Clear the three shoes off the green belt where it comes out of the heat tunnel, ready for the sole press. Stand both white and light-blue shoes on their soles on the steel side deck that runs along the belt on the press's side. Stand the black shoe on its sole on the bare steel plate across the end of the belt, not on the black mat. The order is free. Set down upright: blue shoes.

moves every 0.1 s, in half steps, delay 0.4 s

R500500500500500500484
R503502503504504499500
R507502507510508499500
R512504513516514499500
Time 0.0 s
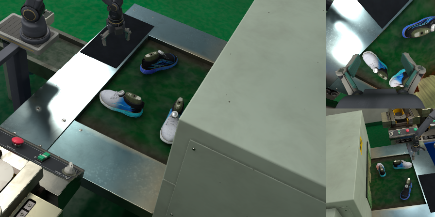C547 R493805630506599515592489537096e431702630

R516506518521520497500
R519508521523524496500
R520510522526524496500
R523512522527524497500
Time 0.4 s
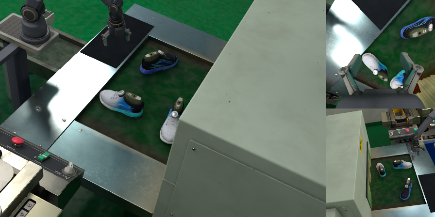C547 R494805631507598519594486533088e432702629

R526512523526526496500
R529512523526526496500
R530514521524526497500
R533518522524528497500
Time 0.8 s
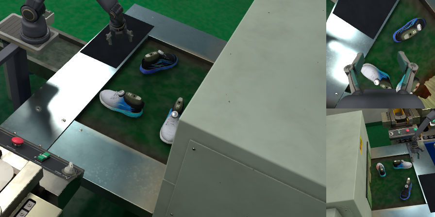C547 R498807636515592535597480512080e435704626

R536520524524528497500
R540522523523528498500
R546524524521530500500
R548526524520530498500
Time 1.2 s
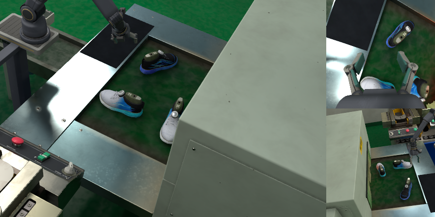C547 R505810641526584548597477488080e440707622

R550530525520530498500
R554532524520532501500
R560534524518532502500
R561536526517532504500
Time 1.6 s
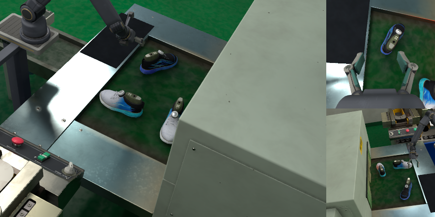C547 R514816646538575555591481463080e447712616

R560538524514532504500
R551538521512528505500
R543534518510524505500
R532526514506520503500
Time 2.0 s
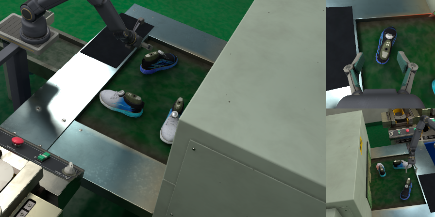C547 R527823651550567554579489440080e456722611

R521518508504516502500
R512510505504510502500
R504504502
hold
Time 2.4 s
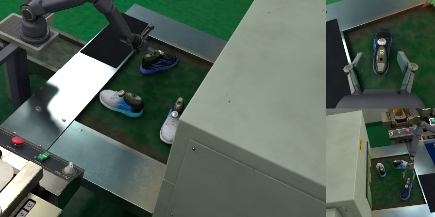C547 R537831656558565549566498425080e465731612

R500500500
hold
R504508504
R511522512
R518534516
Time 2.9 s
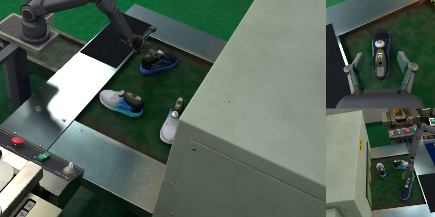C547 R539833657560564547561500421080e467734615

R520542519500502500486
R518540516
R515532514
R514526509
R510520508
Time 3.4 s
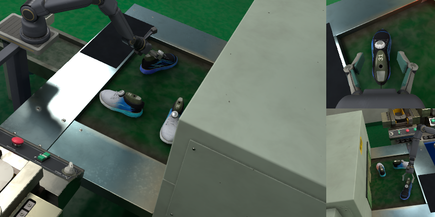C547 R542838659560564547561500421080e470738617

R506512503
hold
hold
R500500500500500500460
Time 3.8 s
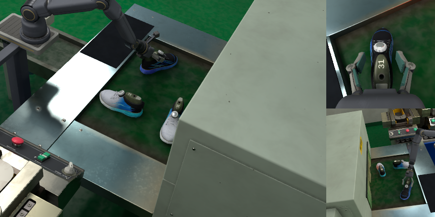C547 R545845662561564547561500420070e475745620

R500500500500500500460
R500500500500500500460
hold
R500500500500500500460
R500500500500500500460
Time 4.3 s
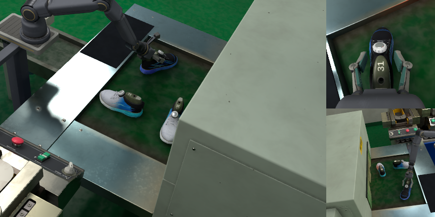C547 R546847662561565546561500420066e476746621

R501500499500500500460
R501500499500500500490
R500500500500500500490
R500500500500500500490
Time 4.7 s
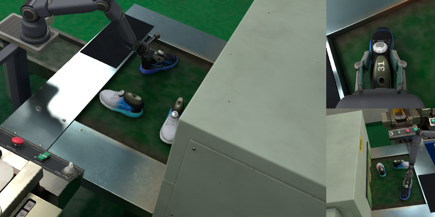C547 R546847663561564547561500420050e476746621

R501498499
R501492499
R500484500
R497470500
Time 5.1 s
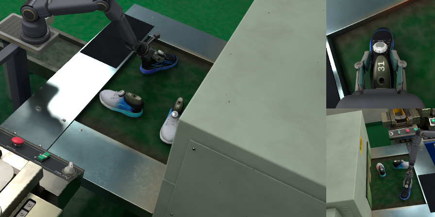C547 R546847663561565547561500420049e476746621

R494462497
R493454493
R492458494
R494474497
